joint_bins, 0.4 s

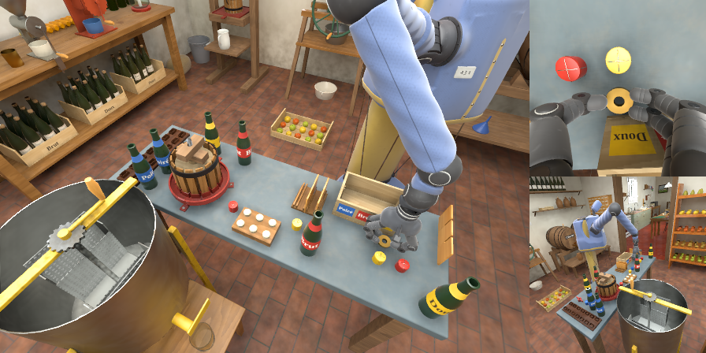R joints -44 131 12 122 -42 5 -81, 589 -462 28, 0 0 -100, -69 -72 0, 32, tips 0 -27 159, 15 27 160, -15 28 160. Torso joints 610. Base. Camera 919 -941 824, -65 12 -75, 18 98 1

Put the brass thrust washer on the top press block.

171 128 121 136 109 154 128 29 128 128 128 128 127 128 128 128 128 128 128 128 128
